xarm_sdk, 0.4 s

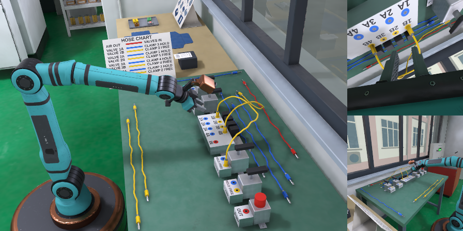R 671 295 149, 51 54 -67, -49 82 29, 26. Base. Camera 1058 -992 1001, -32 77 -55, 94 34 -7
arm.set_servo_cartesian([670.9, 294.8, 148.8, 156.4, 43.1, -165.7])
arm.set_gripper_position(198)
base.move(0.0, 0.0, 0.0)

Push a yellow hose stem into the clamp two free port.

arm.set_servo_cartesian([677.5, 404.9, 163.4, 152.9, 19.8, -179.5])
arm.set_gripper_position(229)
base.move(0.0, -0.1, 0.0)
